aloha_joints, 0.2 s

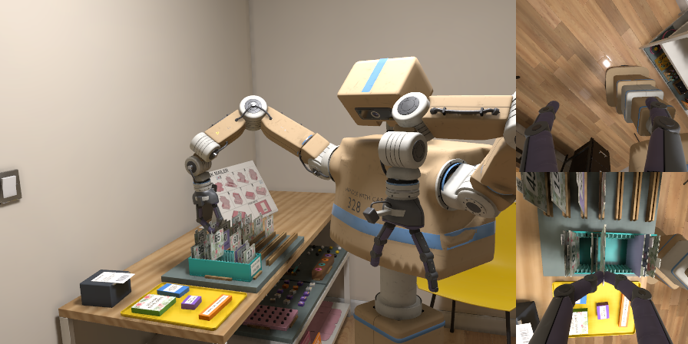R joints -34 136 3 91 -57 37 -12, 327 -537 182, -15 -3 -99, -62 78 7, 0, tips 0 -3 145, 0 8 145. L joints 144 46 -109 129 -83 40 -101, 287 291 295, 0 0 -100, 0 -100 0, 126, tips 0 75 146, 0 -74 147. Torso joints 480. Base. Camera 941 928 659, -47 -86 -18, -87 49 -5
[2.515, 0.800, -1.904, 2.254, -1.457, 0.699, -1.755, 1.00, 0.000, 0.075, 0.146, 0.000, -0.074, 0.147, -0.591, 2.374, 0.056, 1.596, -0.989, 0.654, -0.215, 0.00, 0.000, -0.003, 0.145, 0.000, 0.008, 0.145, 0.480, 0.000, 0.000, 0.000]

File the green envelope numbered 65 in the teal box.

[2.516, 0.801, -1.903, 2.257, -1.456, 0.700, -1.752, 1.00, 0.000, 0.075, 0.146, 0.000, -0.074, 0.147, -0.719, 2.397, 0.132, 1.564, -1.002, 0.620, -0.178, 0.00, 0.000, 0.020, 0.131, 0.000, -0.027, 0.123, 0.480, 0.000, 0.000, 0.000]
